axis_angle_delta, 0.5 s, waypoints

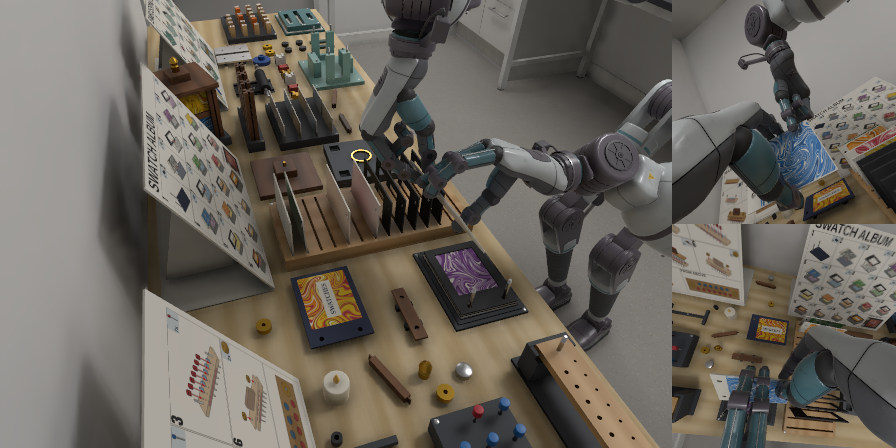R 864 113 222, -40 39 -83, 76 -37 -53, 0, tips 22 47 153, 25 71 154, 9 56 79. L 842 166 182, 81 -14 -57, -56 10 -82, 98, tips 21 2 154, 30 -118 155, 6 -117 154. Base. Camera 1245 590 650, -33 -66 -67, -89 45 -1

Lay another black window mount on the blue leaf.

right position: -3.5 -6.3 -0.8; rotation: -0.19 -0.98 0.06 10.8; gripper: 0.1; thumb: 0.0 -0.1 0.0; index: -0.1 0.0 0.1; middle: 0.0 -0.2 0.9
left position: -2.0 1.3 -3.0; rotation: 0.10 0.99 -0.03 13.4; gripper: 8.1; thumb: 0.0 -1.7 0.2; index: -0.1 1.1 0.2; middle: 0.0 0.6 0.0
base: 0.0 0.0 0.0
